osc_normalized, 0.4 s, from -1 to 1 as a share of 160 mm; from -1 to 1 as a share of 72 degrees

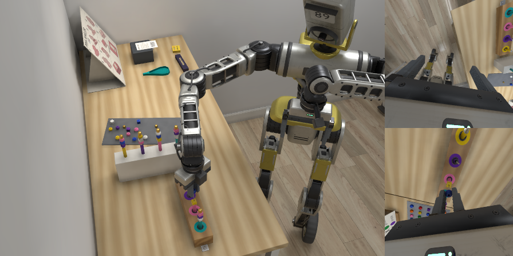R 558 -335 165, 1 0 -100, -88 48 0, 16. L 402 -33 340, 0 0 -100, 0 -100 0, 110. Base. Camera 1224 -125 1113, -69 -21 -69, -28 96 -2

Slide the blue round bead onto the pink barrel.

[-0.001, 0.010, -0.113, 0.000, 0.000, 0.000, 0.79, 0.000, 0.000, 0.000, 0.000, 0.000, 0.000, -1.00, 0.000, 0.000, 0.000]
